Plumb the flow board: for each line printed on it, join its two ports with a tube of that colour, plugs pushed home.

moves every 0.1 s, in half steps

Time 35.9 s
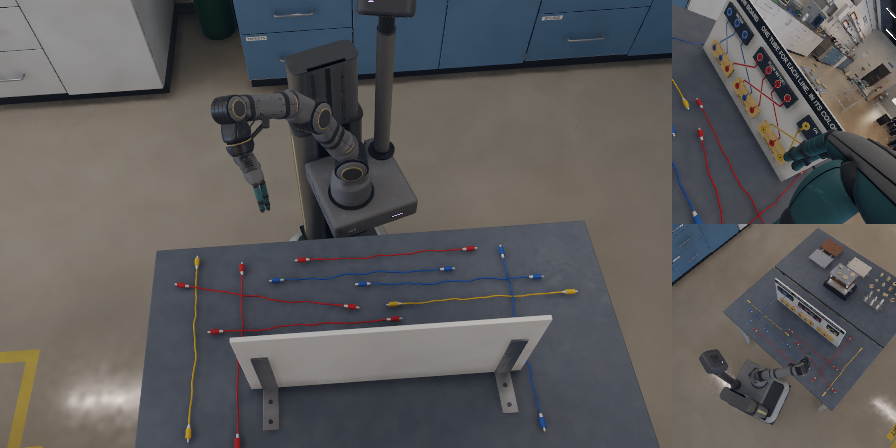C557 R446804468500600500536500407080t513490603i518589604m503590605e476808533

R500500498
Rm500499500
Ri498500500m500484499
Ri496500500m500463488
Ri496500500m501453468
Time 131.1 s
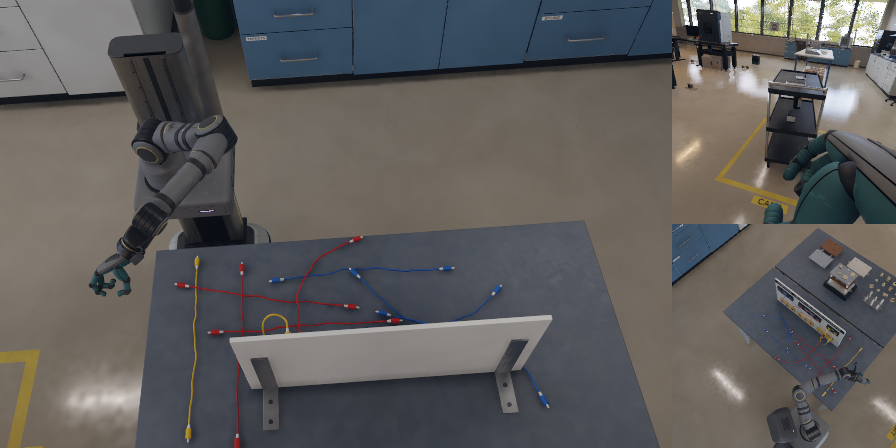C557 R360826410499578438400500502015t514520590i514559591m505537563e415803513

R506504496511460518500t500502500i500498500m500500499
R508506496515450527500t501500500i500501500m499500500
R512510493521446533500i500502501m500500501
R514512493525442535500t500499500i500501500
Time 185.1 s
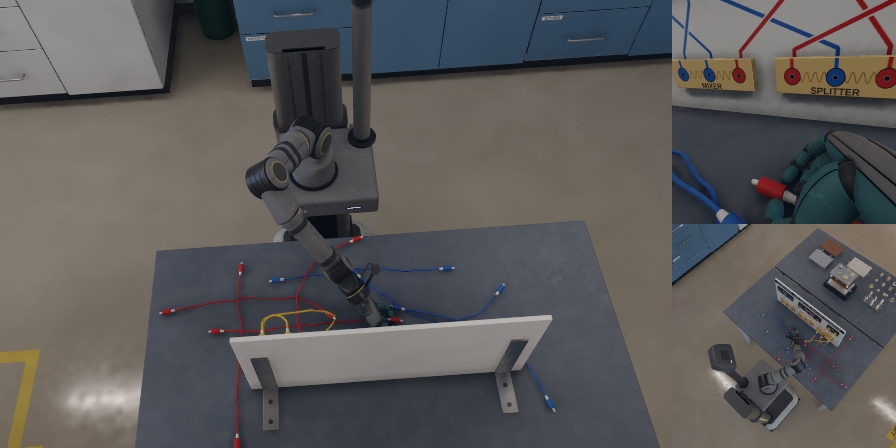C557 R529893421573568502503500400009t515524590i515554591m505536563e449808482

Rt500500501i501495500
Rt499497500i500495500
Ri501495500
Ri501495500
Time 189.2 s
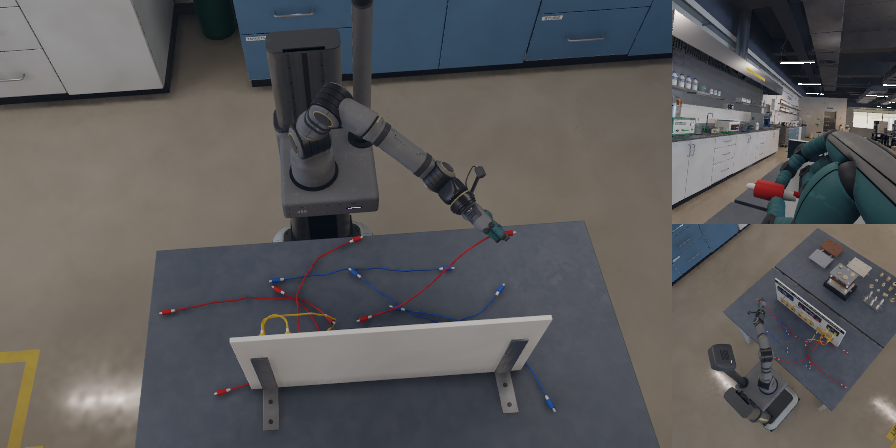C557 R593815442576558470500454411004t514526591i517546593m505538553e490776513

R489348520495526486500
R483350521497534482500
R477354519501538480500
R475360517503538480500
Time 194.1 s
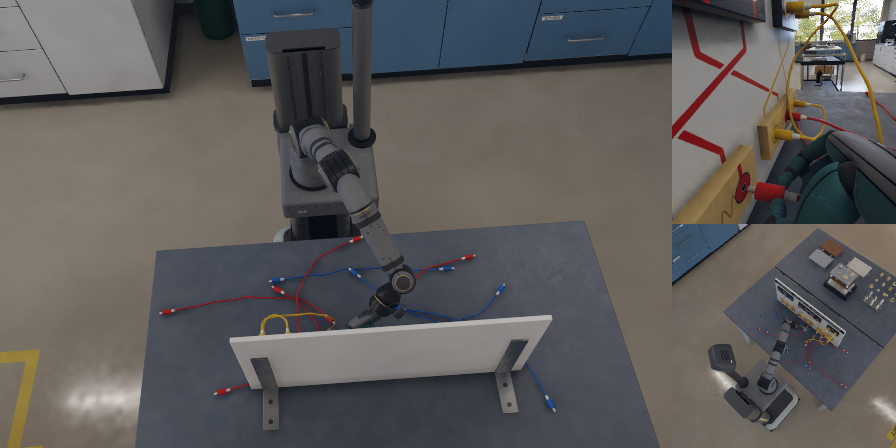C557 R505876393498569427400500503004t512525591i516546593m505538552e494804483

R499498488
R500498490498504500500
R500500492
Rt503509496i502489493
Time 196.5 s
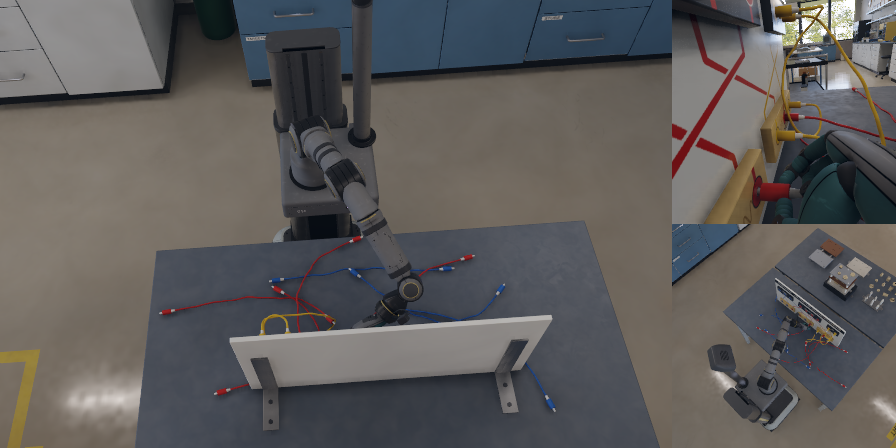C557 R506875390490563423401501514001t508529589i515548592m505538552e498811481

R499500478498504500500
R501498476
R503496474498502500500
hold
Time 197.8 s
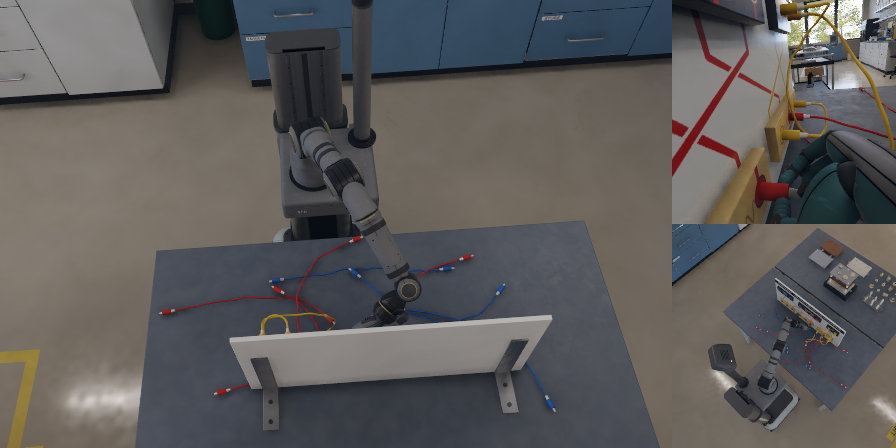C557 R506876390493562422400501510003t511527590i515550591m505536556e497810481

Rt504490502i498512500m500501508
Rt501495500i499506500m500500507
Rt500499499i500501500
R496500500m499501505
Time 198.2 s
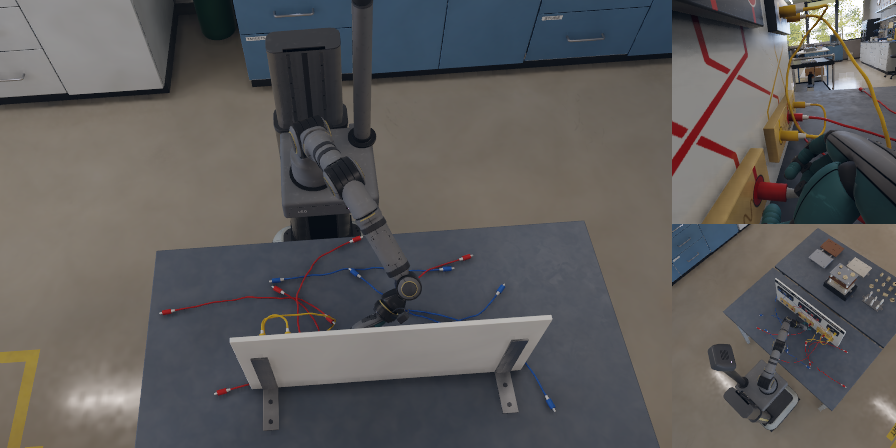C557 R506875390493562422400501509016t514519591i514560591m506535562e497809481

R494490510m499502504
R493474522t500501500
R492452542m500502502
R492436556
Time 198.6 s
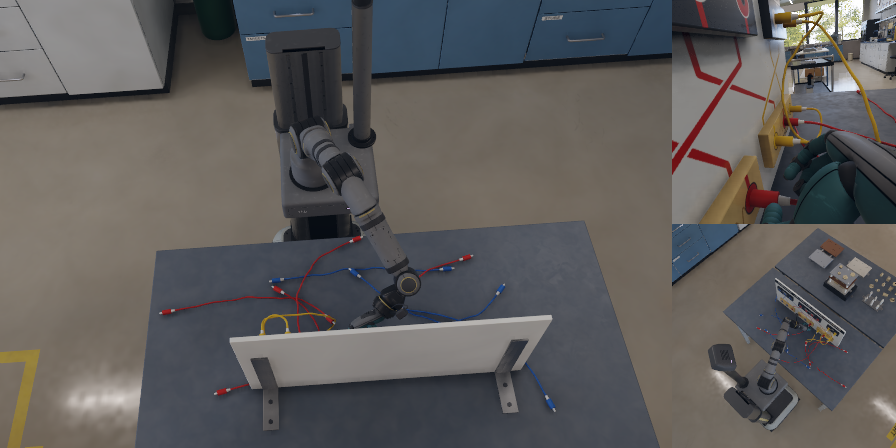C557 R505872393493562422400501509016t514520590i514559591m505537565e496805483

R494446548m500500499
R495468530m500500498
hold
Rm500500498
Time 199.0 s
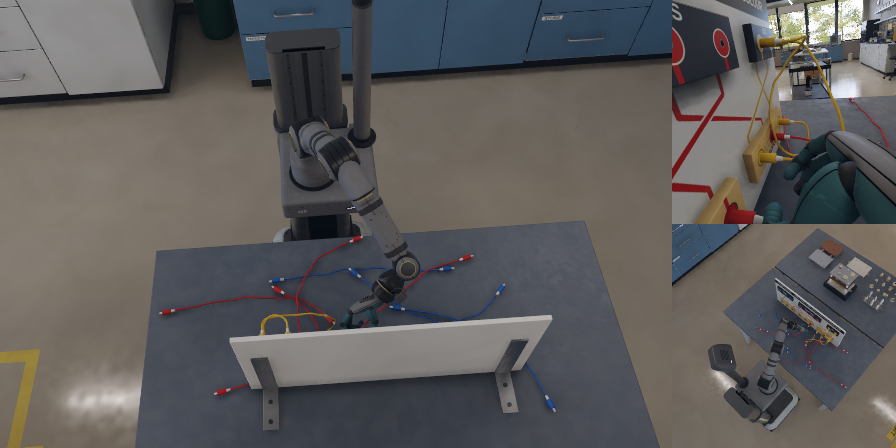C557 R505866399493562422400501509015t514520590i514559591m505537564e494797487

Rm500499499
hold
R498496502
R491492518
R484486539
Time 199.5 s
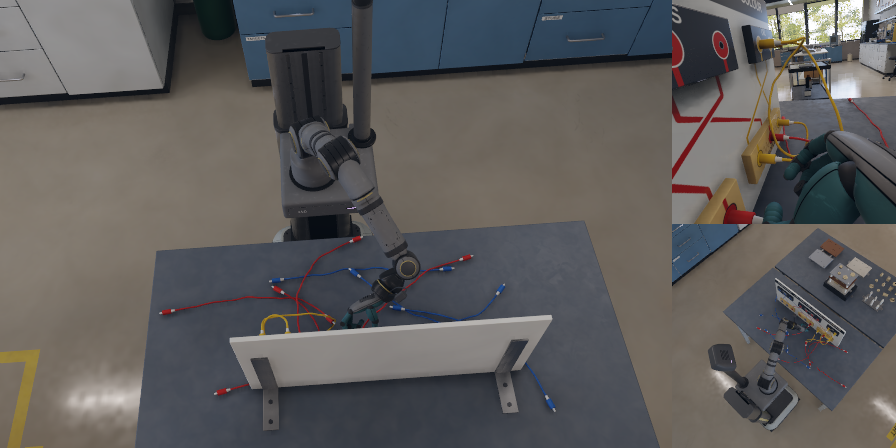C557 R505865400493562422400501509015t514520590i514559591m505536563e494796488

R476480557
R473478563
R478482549
hold
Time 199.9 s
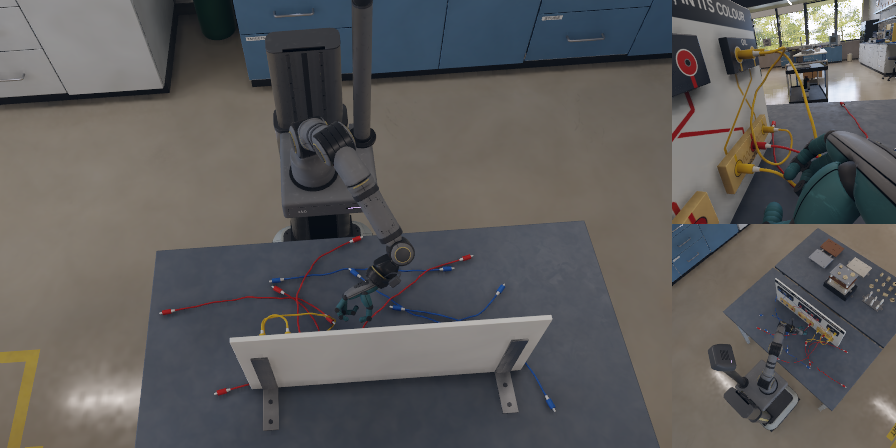C557 R501862409493562422400501509015t514520590i514559591m505536563e491789493

hold
hold
hold
hold
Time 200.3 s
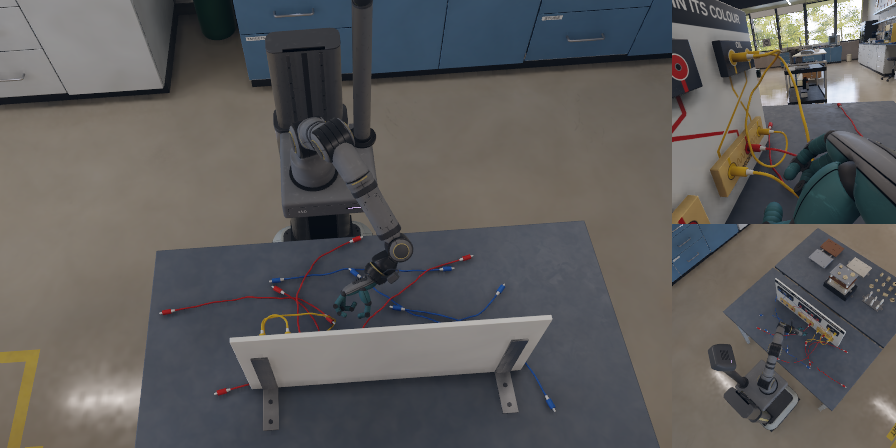C557 R501862410493562422400501509015t514520590i514559591m505536563e491788494

B500503500
R498500500 B499513500
B497527499
B496541498
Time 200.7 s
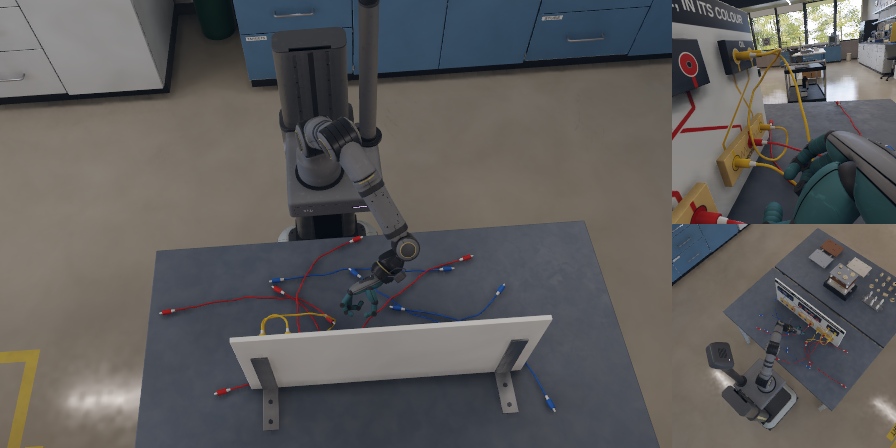C557 R507862411493562422400501510015t514520590i514559591m505536563e496788495

B495552498
B494558498
B494561498
B494560498
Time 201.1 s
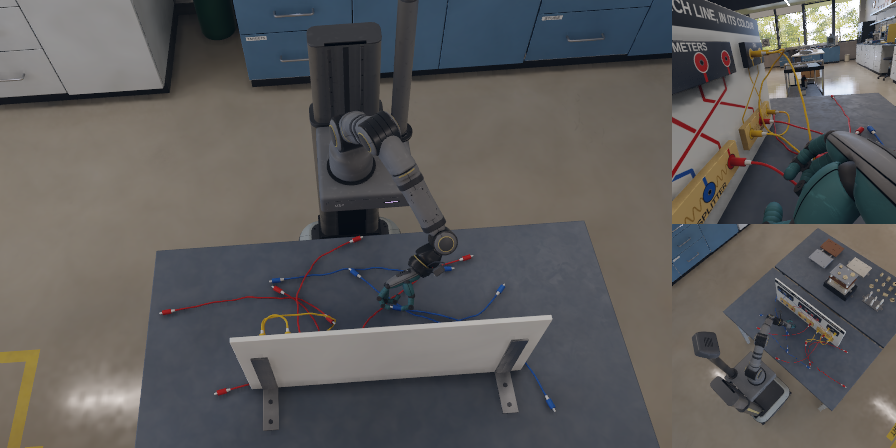C557 R531862415492562422401501510015t514520590i514559591m505536563e519788499

B495556499
B495548499
B496537499
B498523499
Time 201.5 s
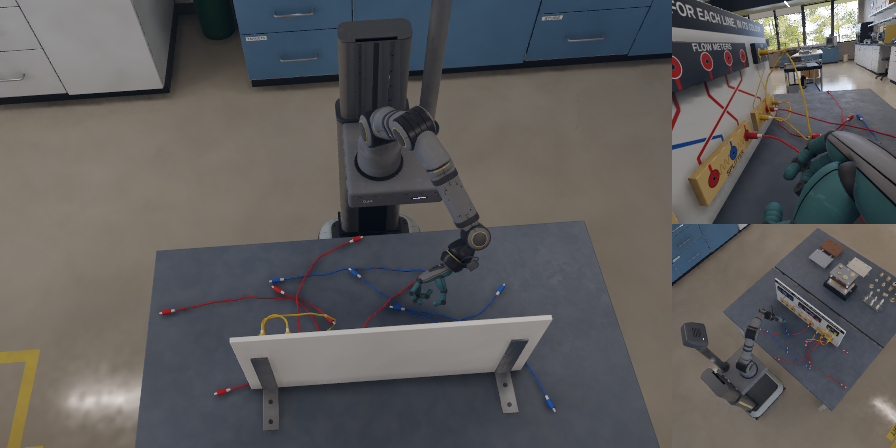C557 R550862419492562422401500510015t514520590i514559591m505536563e539788502

hold
hold
hold
hold
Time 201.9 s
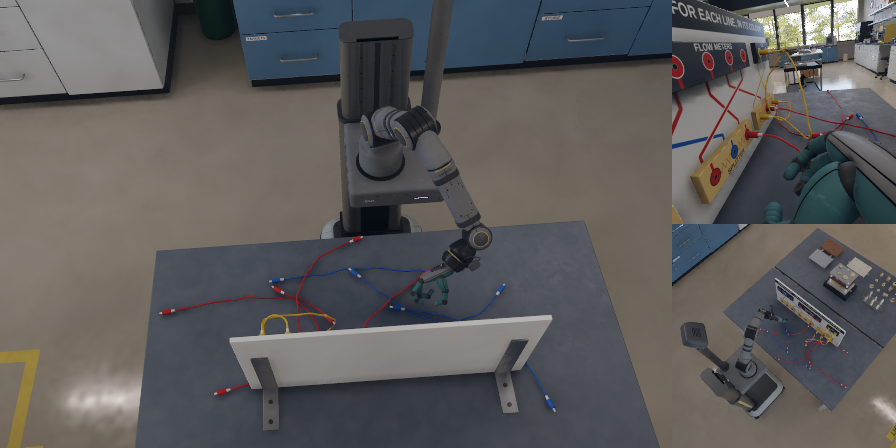C557 R550862418492562422401501511015t514520590i514559591m505536563e541788503

hold
hold
hold
R495494512496488502500
R489492524492474504500
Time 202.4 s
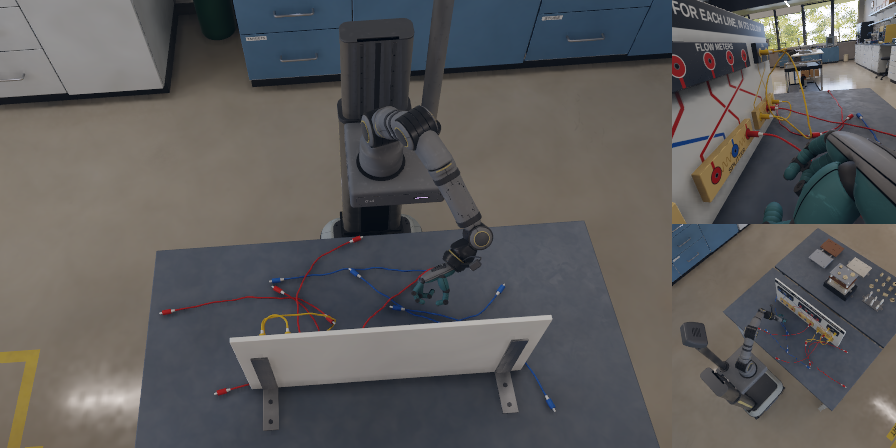C557 R550862419493562422400500509015t514520590i514559591m505536563e541787503

R477492531486460509500i500499500
R467496525480448511500
R456504508479442515500
R447512488479438519500
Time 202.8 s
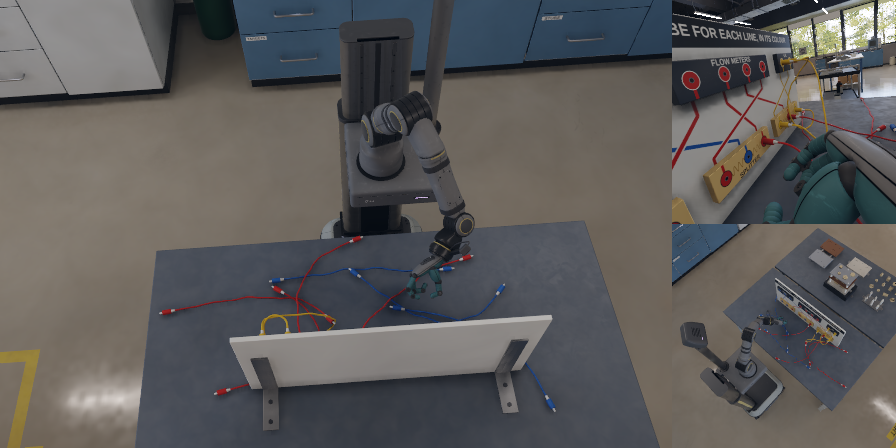C557 R547861422510554417401494485014t514520590i514559591m505536563e538781510

R437522469481436523500
R428528455483434525500
R420532453487434525500t500503499i500497499m500500499
R414534460491432524500t500501500i500499500
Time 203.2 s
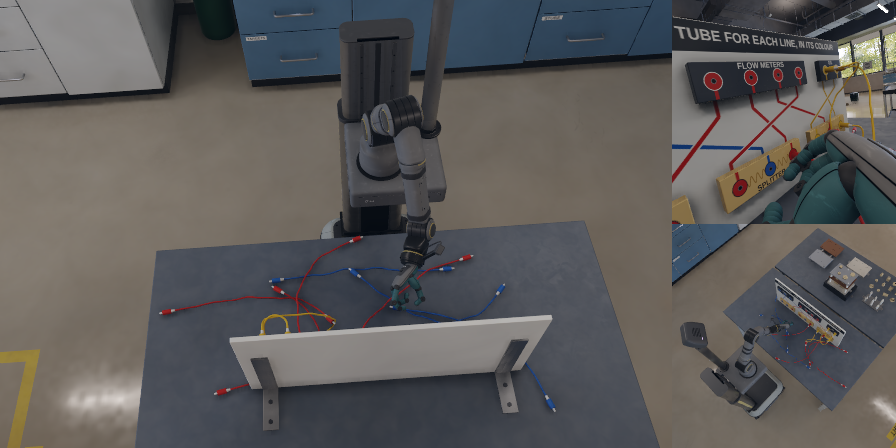C557 R537864416532548419414479454014t514521590i514558591m505536563e532782506

R411532478495432526500
R406528502499432526500
R405520536503432526500m500500501
R409514568509432524500
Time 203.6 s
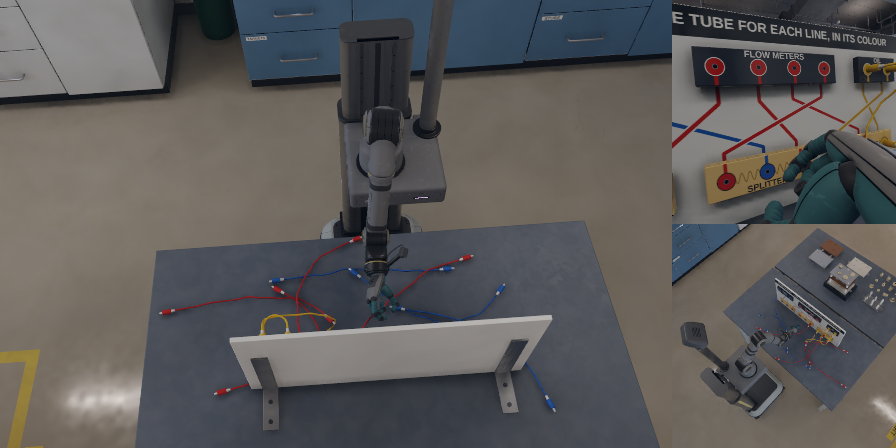C557 R523868415552553433440467427013t514521590i514557591m505536562e521786502

R418508598513436521500
R427504617517442519500
R437500629517446515500
R446498632518450511500
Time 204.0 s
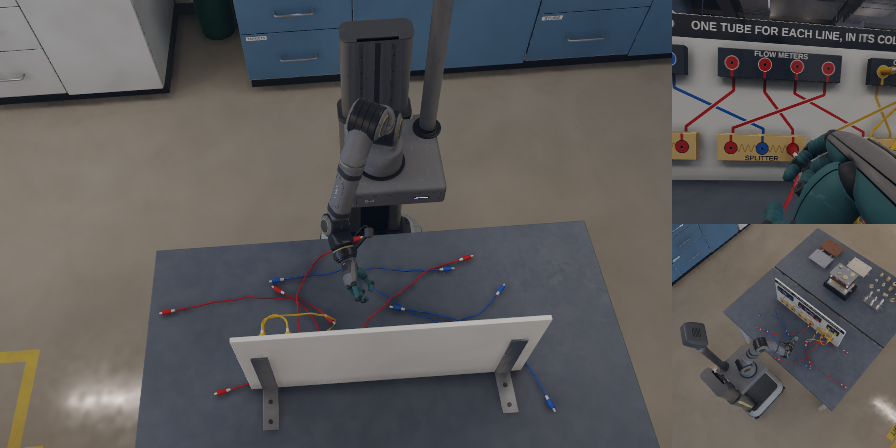C557 R512870432563564456470468410013t514521590i514557591m505536563e511783507

R454498634518452509500
R458498636520454507500
R460502636520454505500
R464506636522454505500
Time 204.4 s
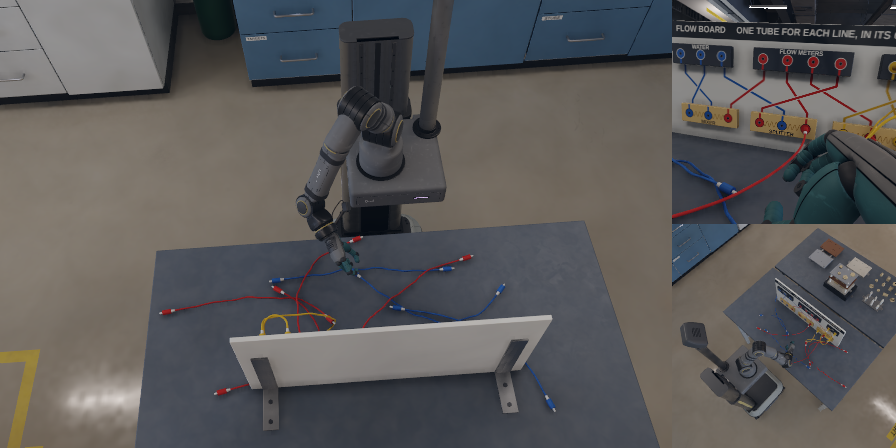C557 R505870454568570480494477403013t514521590i514557591m505536563e507780513

R466512636524452503500
R468520631526448501500
R471534621528444499500
R474548605528442497500
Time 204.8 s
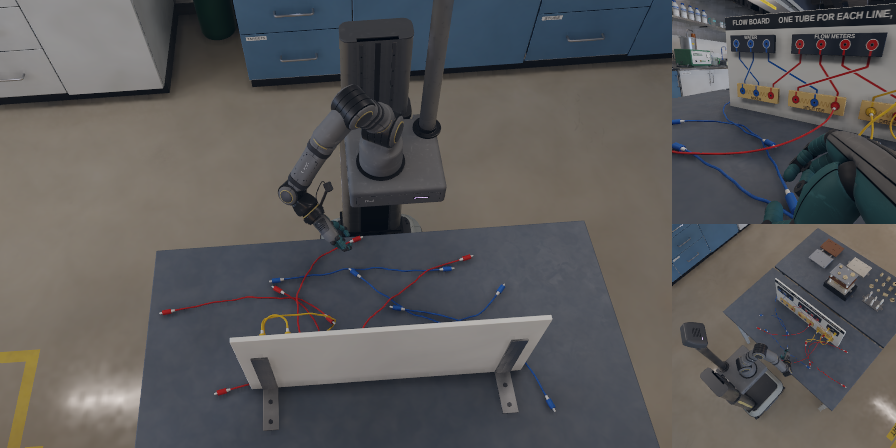C557 R500873476569572507520491402013t514521590i514557591m505536563e503781513

R481562579522452495500
R488566553514466497500
R495552528508482498500
hold
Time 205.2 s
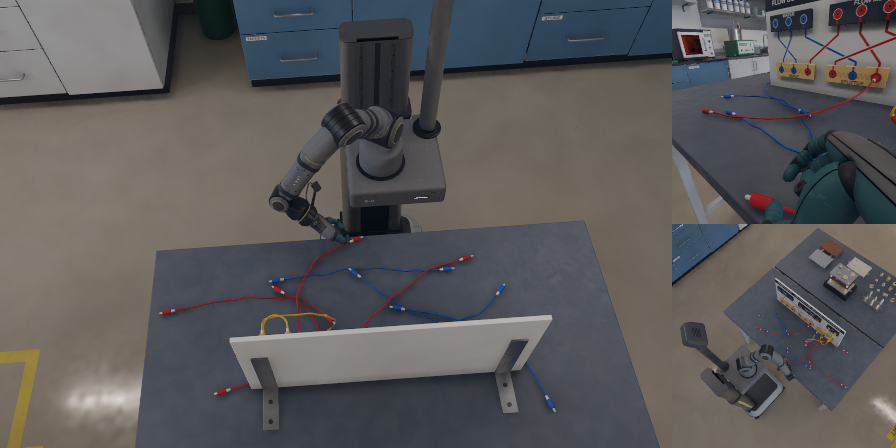C557 R497883488567568529540500408013t514521590i514557591m505536563e497789506

hold
R500502500500498500500
hold
hold
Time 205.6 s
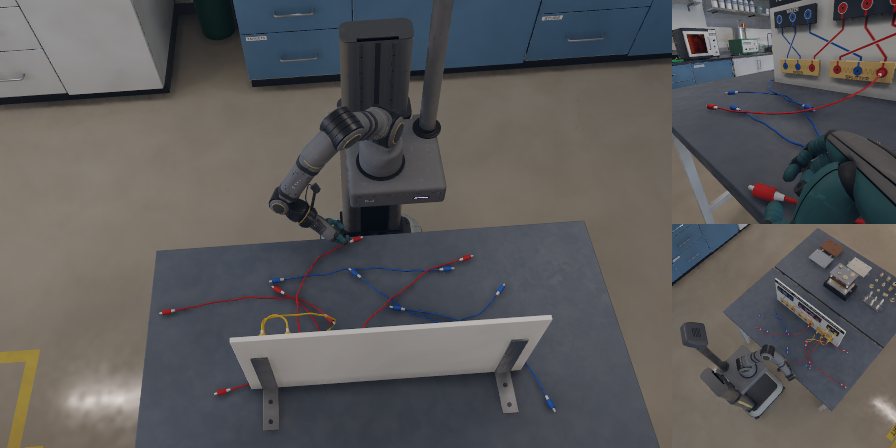C557 R497884488567568531542500409013t514521590i514557591m505536563e496790506

R512508495
R526514491
R538520488500502500500
R540524488
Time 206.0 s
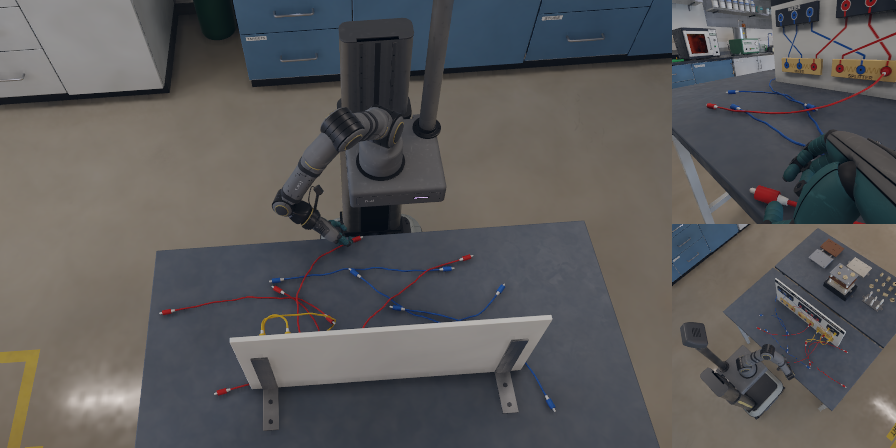C557 R500886487567568530542500409013t514521590i514557591m505536563e497791505

R530530491
R516534493
R506532498
R502526498
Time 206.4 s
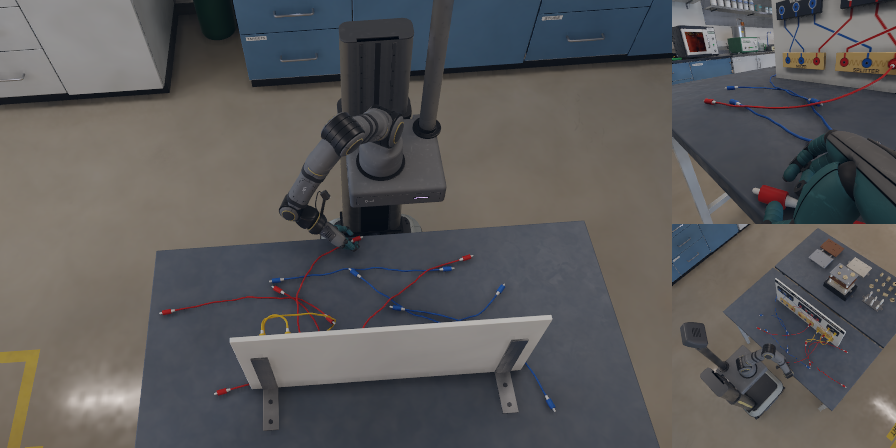C557 R504891486567568530541500409013t514521590i514557591m505536563e497793502

R502518500
hold
hold
Rt500503500i500498500
